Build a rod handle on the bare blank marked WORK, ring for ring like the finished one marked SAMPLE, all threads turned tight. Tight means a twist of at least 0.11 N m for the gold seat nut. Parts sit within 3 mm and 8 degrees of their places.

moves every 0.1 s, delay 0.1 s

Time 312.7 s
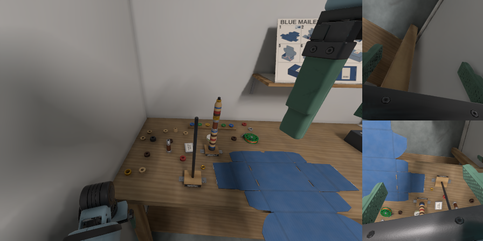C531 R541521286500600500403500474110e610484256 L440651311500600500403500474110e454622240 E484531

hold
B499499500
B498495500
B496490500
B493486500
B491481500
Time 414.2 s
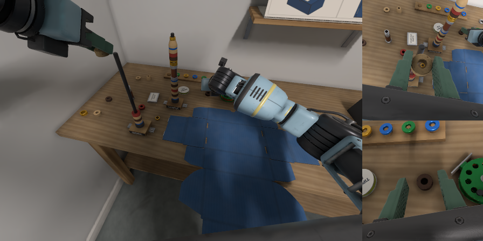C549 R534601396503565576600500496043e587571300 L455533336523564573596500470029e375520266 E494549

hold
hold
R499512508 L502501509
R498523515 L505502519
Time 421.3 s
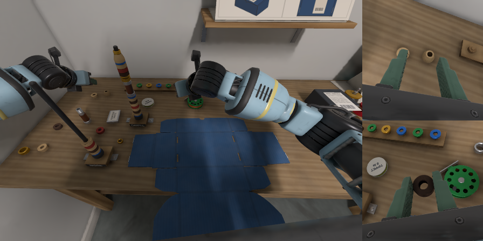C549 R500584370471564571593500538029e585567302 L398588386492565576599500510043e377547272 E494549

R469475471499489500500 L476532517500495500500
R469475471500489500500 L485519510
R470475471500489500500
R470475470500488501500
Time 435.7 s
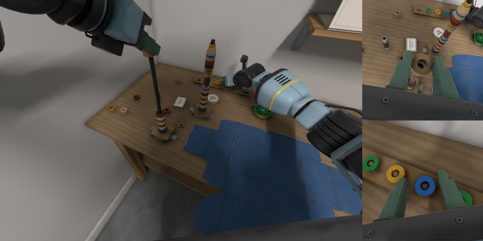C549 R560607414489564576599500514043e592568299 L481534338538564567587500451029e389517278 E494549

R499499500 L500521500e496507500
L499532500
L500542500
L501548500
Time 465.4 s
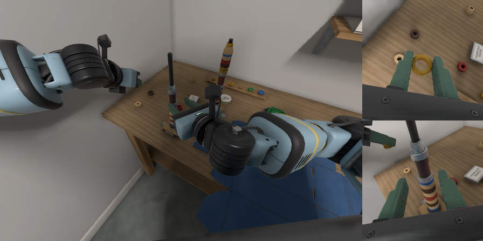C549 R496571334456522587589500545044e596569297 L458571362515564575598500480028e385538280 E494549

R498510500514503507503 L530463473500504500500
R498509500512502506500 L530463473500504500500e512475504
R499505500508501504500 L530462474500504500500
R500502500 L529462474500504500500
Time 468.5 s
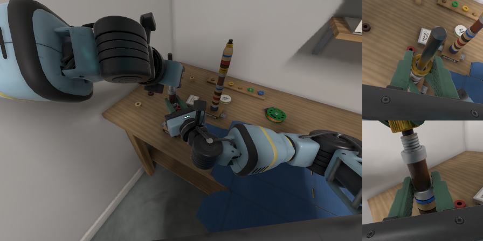C549 R490577346458500591591500542027e590580295 L492558344526564572594500466028e402527289 E494549

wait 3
L500501500
L501502500
L501504500
L500504500500501500500
L499503500500505500500
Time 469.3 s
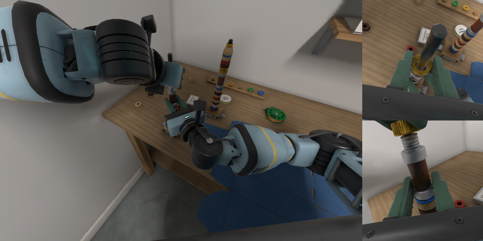C549 R490577346458500591591500542027e590580295 L492559344526565572594500465028e403528289 E494549

L499501500500508500500
L500501499500510499500e488501494
R500500500e500498502 L501501498500511500500
L501500499500510500500
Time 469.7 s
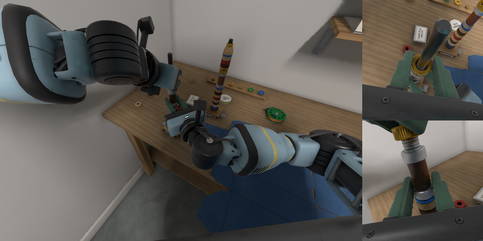C549 R490576346458500591591500542027e590579295 L492560344535564568589500454028e399528287 E494549

L502499499500510500500
L502500500500511500500
L501501500500511500500
L501501500500510500500
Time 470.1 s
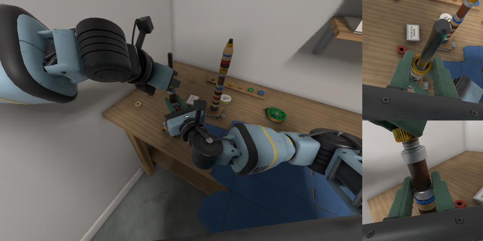C549 R490576346458500591591500542027e590579295 L492560344545564562580500441028e395529286 E494549

L500501500500509500510
L500501500500506499503
hold
L500500500500500500500
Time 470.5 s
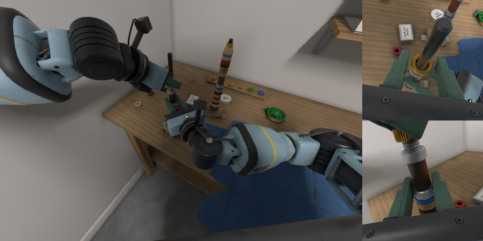C549 R490576346458500591591500542027e590579295 L493560344552564556573500432032e393531284 E494549

hold
hold
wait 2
L499502498500493500500
L498504496500486500500
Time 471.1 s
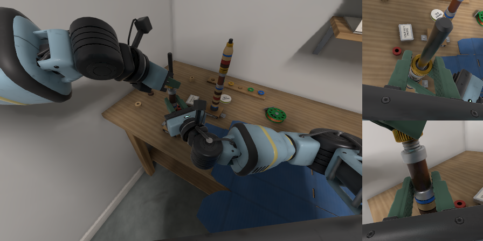C549 R490576346458500591591500542027e590579295 L492560344551564557574500433031e393531284 E494549

L497505494500483500500
L497505494500482500500
L499506494500482500500
L501505496500484500500
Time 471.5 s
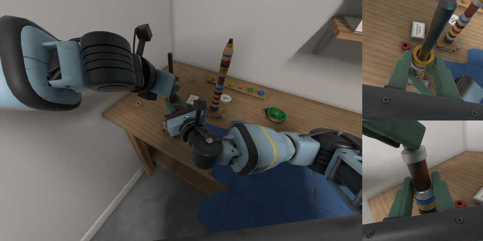C549 R490576346458500591591500542027e590579295 L491563342535564568589500454031e396530286 E494549

L505504506500490500500
L508502516
L509502521
L509501521
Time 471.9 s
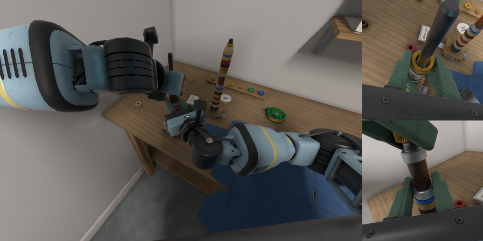C549 R490576346458500591591500542027e590579295 L493564346526564572594500466031e403530289 E494549

L504501515
L498500505
L493500493
L491500483
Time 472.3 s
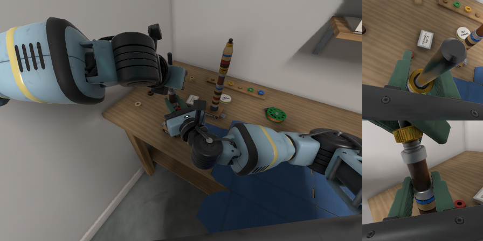C549 R490576346458500591591500542027e590579295 L493564350527564572594500465031e405531290 E494549

L491500478
L491500479
L497500486
L503500495
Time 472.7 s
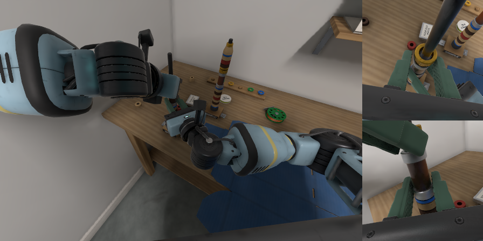C549 R490576346458500591591500542027e590579295 L490564341527564572594500465031e400531288 E494549

L508500507e509496504
L509500518
L510501522
L509501521
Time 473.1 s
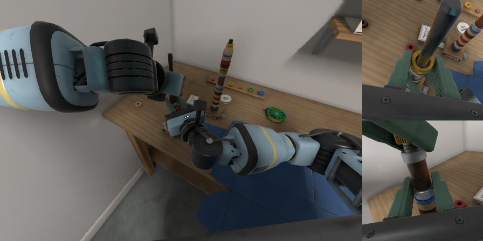C549 R490577346458500591591500542027e590579295 L493564346526564572594500466031e403530289 E494549

L504501514
L498500505
L493500493
L491500483
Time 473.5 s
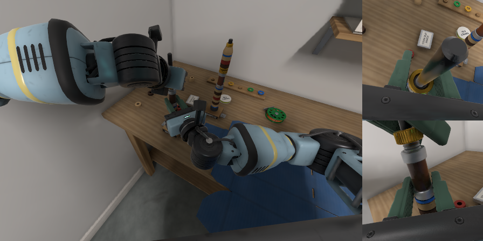C549 R490577346458500591591500542027e590579295 L493565350527564572594500465031e405531290 E494549

L490500478
L491500479
L497500486
L503500495
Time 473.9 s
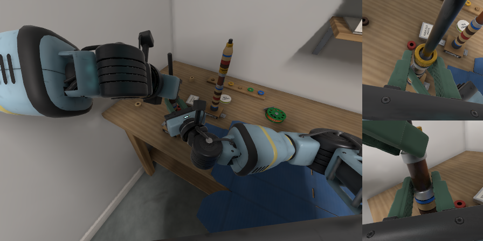C549 R490577346458500591591500542027e590579295 L490565341527564572594500465031e400531288 E494549

L508501507
L509501518
L510501522
L509501521
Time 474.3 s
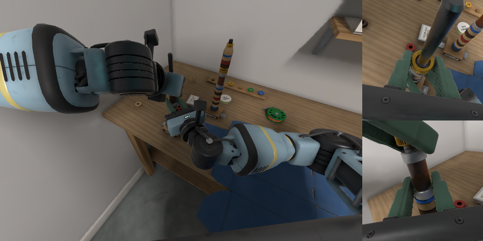C549 R490577346458500591591500542027e590579295 L493565346526564572594500466031e403531289 E494549

L504501514
L498500505
L493500493
L491500482
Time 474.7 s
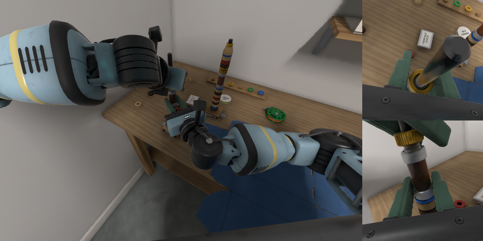C549 R490577346458500591591500542027e590579295 L493565350527564572594500465031e405532291 E494549

L490500478
L492500479
L497501486
L503501495e503495501
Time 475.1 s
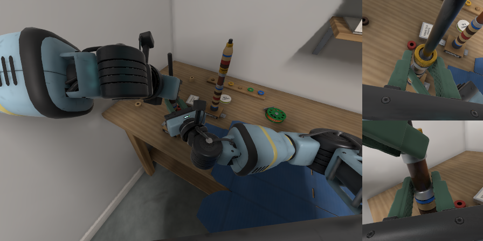C549 R490577346458500591591500542027e590579295 L490565341527564572594500465031e400531288 E494549

L508500508499500501500
L509500518
L510500522
L509500521
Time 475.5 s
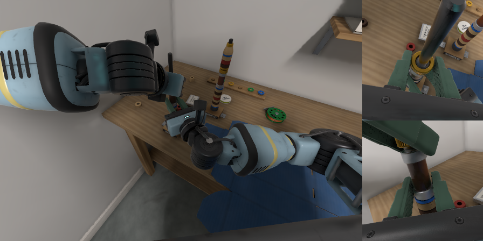C549 R490577346458500591591500542027e590579295 L493565346526565572594500466031e403530289 E494549

L504500514
L498500504
L493500492
L491500483
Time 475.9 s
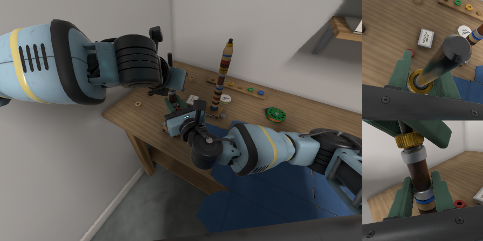C549 R490577346458500591591500542027e590579295 L494565350526565572594500465031e405531290 E494549

L490500478
L492500479
L497500486
L503500495
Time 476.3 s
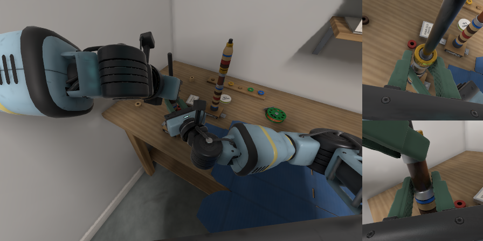C549 R490577346458500591591500542027e590579295 L490566341526564572594500465031e400531288 E494549

L508501508
L509501518
L510501522
L509500521
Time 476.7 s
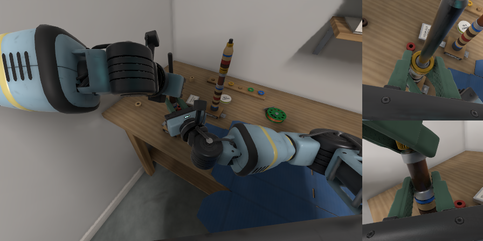C549 R490577346458500591591500542027e590579295 L493566346526565572594500466031e403531290 E494549

L504500514
L498500505
L493500493
L491501482
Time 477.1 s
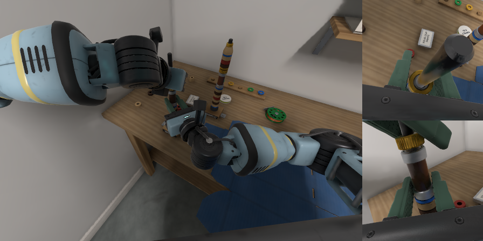C549 R490577346458500591591500542027e590579295 L493566350526565572594500465031e405531291 E494549

L490501478
L491500479
L496500487
L500500495
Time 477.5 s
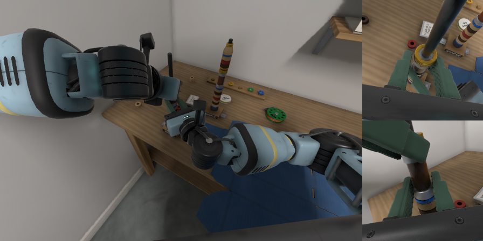C549 R490577346458500591591500542027e590579295 L490566341527564572594500465031e400531288 E494549

hold
hold
hold
L502501499
L505501500
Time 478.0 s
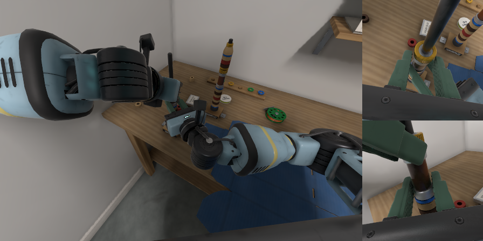C549 R490577346458500591591500542027e590579295 L491566341526565572594500465031e400531288 E494549

L507501508
L509501517
L510501522e512498505
L510501521
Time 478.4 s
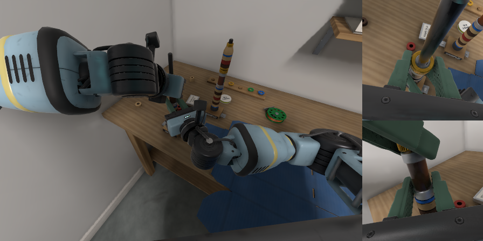C549 R490577346458500591591500542027e590579295 L493566346526565572594500466032e403532290 E494549

L504500514
L498500505
L493500493
L492500482
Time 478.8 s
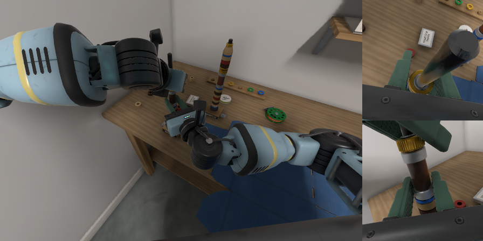C549 R490577346458500591591500542027e590579295 L493567350526565572594500465031e405531291 E494549

L491500478
L492500479
L497500486
L504500495
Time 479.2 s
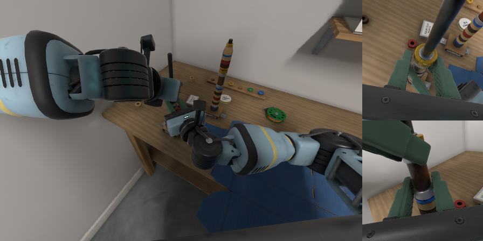C549 R490577346458500591591500542027e590579295 L490567342526564572594500465031e400531289 E494549

L509500507
L509500518
L510501522
L510501521
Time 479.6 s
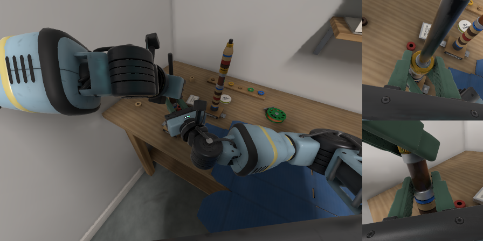C549 R490577347458500591591500542027e590579295 L493567346526565572594500466031e403531290 E494549

L505501515
L498500506
L494500494
L492500482
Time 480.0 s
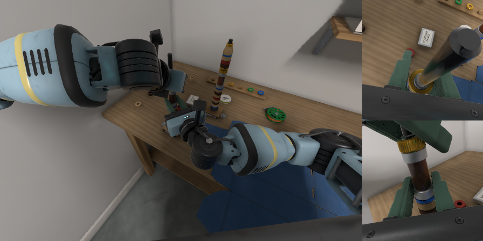C549 R490577346458500591591500542027e590579295 L493567350526565572594500465031e405532291 E494549

L491500477
L492500479
L496500486
L500500494
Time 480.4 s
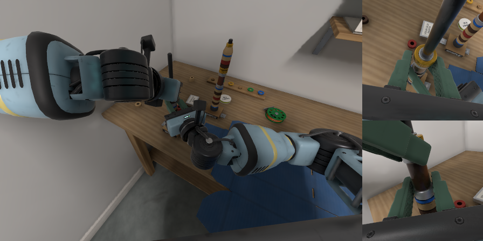C549 R490577346458500591591500542027e590579295 L490567342527564572594500465031e401532289 E494549

L503498502
L503496506
L503494507
L503494507
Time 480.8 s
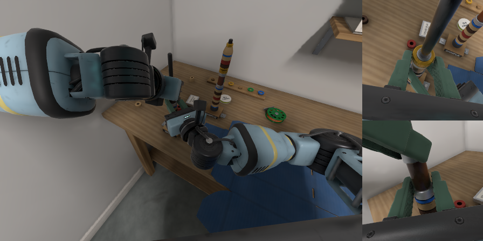C549 R490577346458500591591500542027e590579295 L491566342526565572594500465031e401531289 E494549

L502496505
hold
hold
L500500500500500500490
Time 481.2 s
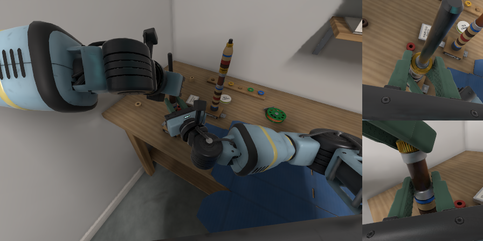C549 R490577346458500591591500542027e590579295 L492564344526565572594500465031e402531289 E494549

hold
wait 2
L501500499500501499500
L501500499500506499500
L501500499500511500500
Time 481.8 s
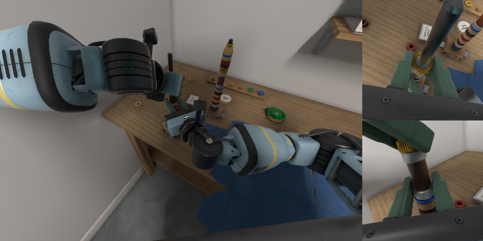C549 R490577346458500591591500542027e590579295 L492564344526565572594500465028e402531289 E494549

L501500499500513500500
L501500500500514500500
L501500500500514500500
L501500500500514499504e487501493
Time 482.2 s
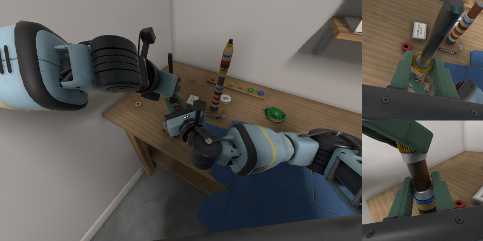C549 R490577347459500591591500541027e590579295 L492564344538565566587500450028e397532287 E494549

L501500499500514499500
L501500499500513500500
L501500500500509500500
hold
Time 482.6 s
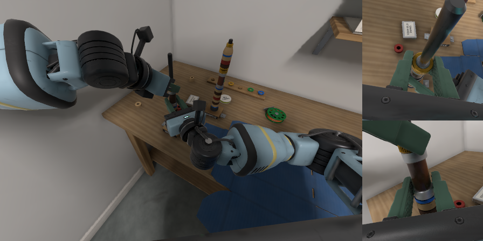C549 R490577346459500591591500541027e590579295 L492564344550564558576500435028e393532285 E494549

hold
hold
hold
R500500499500499500516 L500500500501501500515
hold
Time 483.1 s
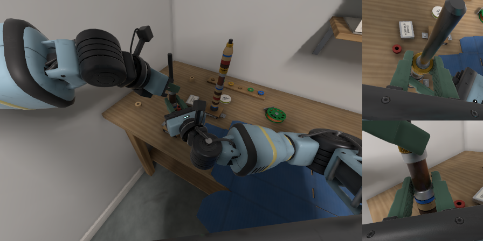C549 R490577347459500591591500541027e590579295 L492564344552564556574500432028e393532284 E494549

R500500500 L500500499500500500500
hold
R504500493 L494497494
R510500479 L484492483
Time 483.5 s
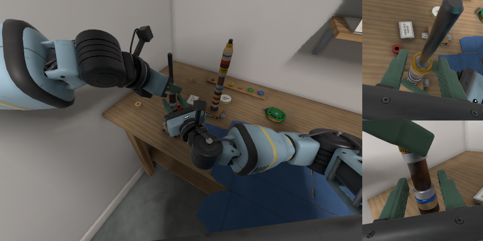C549 R490577346458500591591500542043e590579295 L492564344552564556574500432043e393532284 E494549

R515500469 L477488475
R516499466 L475486472
R512500474 L481490479
R506500488 L491496490
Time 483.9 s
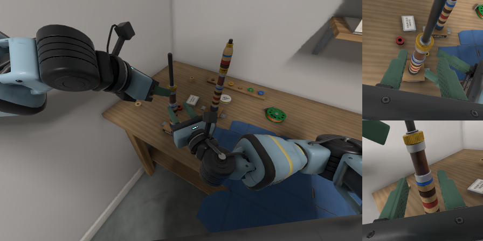C549 R495577337458500591591500542043e595581292 L485561336552564557574500432043e383531277 E494549

hold
hold
hold
R511501505497502499500
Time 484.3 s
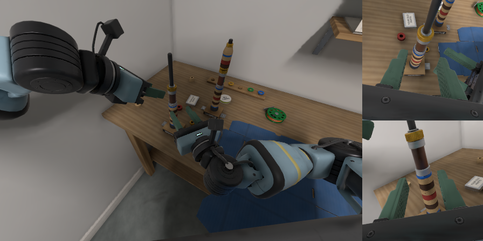C549 R497577332458500591591500542043e596582290 L481559332552564556574500432043e381530275 E494549

R525502511494504497500
R536503517491506496500e527480495
R542504519489507495500e531476493 L500500500
R544504520488507495500e533477489
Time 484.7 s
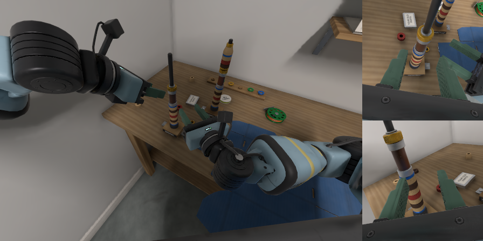C549 R504577335462506592592500538043e603577289 L482559332552564556573500432043e381530275 E494549

R545505520488507496500e531477487
R545505521488507496500e528476486
R545504521488507496500e526477485
R545504520488507497500e524478484
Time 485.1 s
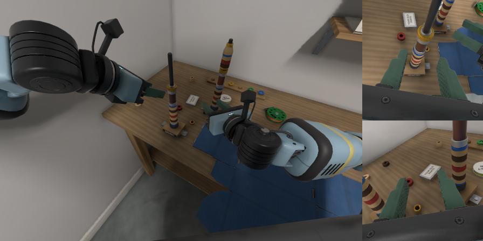C549 R526579344474527593596500527043e617567283 L481559332552564556573500432043e381530275 E494549

R545505519487507497500
R545505520487507497500
R544505521488507497500
R542506524488507498500
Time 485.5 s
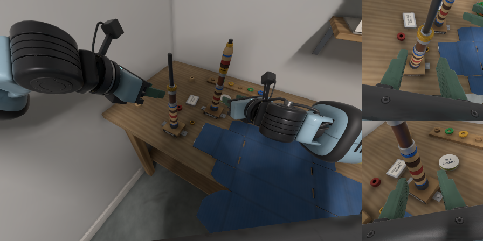C549 R546581353485545588599500517043e626558277 L481559332552564556573500432043e381530275 E494549

R540507529489507498500
R534509535490506499500
R527510539492504499500
R519511544494503499500
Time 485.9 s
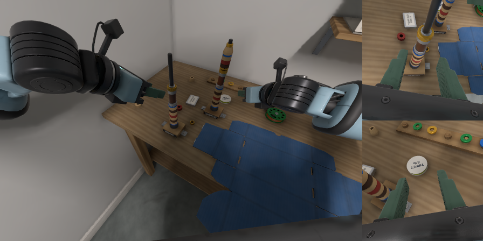C549 R563584366494559580600500507043e628554275 L481559332552564556574500432043e381530275 E494549

R512512548496502499500
R504513549e475502526
R499513550
R497512550
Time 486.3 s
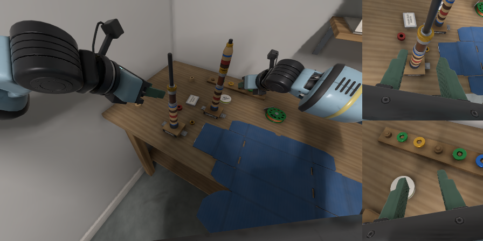C549 R569589386497565576600500504043e620555284 L481559332552564556574500432043e381530275 E494549

R496513550
R496513547
R496511540
R498506524
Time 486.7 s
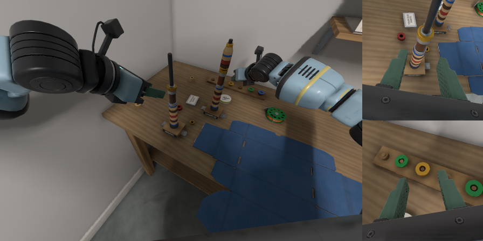C549 R568594407497564576600500504043e604557296 L481559332552564556574500432043e381530275 E494549

hold
hold
R499500500500500500500
hold
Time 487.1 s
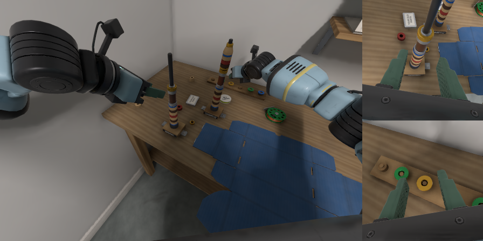C549 R568596413497564577600500504043e598557299 L481559332552564556574500432043e381530275 E494549

R499500500
R500502501
R499512507
R497522513
